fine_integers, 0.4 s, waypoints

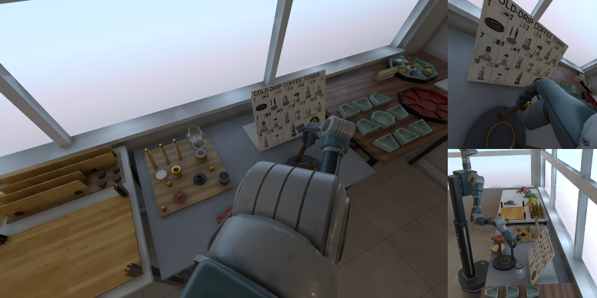R 30 -689 161, 0 0 -100, 37 -93 0, 9, tips 12 36 122, 25 59 124, 6 63 125, -10 43 56, -22 42 51. Base. Head -61 53. Camera 85 -71 803, 29 -53 -80, -88 -48 0
3002,-68863,16115,-30795,-5980,-7,950,1244,3640,12246,2490,5857,12443,593,6323,12457,-1034,4264,5579,-2200,4172,5090,0,0,0,-10703,9212

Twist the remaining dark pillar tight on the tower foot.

2994,-68904,16165,-30794,-5915,6,0,2543,6340,10946,2155,4741,11928,493,4722,11757,-1008,4210,5589,-2097,3999,5150,-2,10,3,-10686,9211
